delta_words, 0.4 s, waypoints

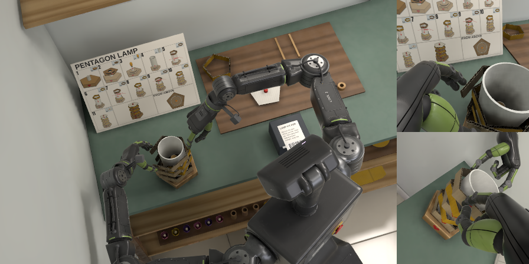R -133 1569 802, 0 100 1, -88 0 -48, 0, tips 33 78 95, 29 110 121, 6 40 65, -10 38 59, -22 38 54. L -312 1583 730, 55 82 18, 33 -1 -95, 71, tips 14 -4 125, 24 -90 126, 6 -89 126, -10 -40 66, -21 -39 59. Base. Camera 1740, -8 88 46, 100 9 0

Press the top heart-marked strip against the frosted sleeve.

R left 8 up 14 near 15 tipaway 0t500500500i500500500m500500500r500500500l500500500 L right 0 open 1t500500500i500500500m500500500r500500501l501500500 B500500500
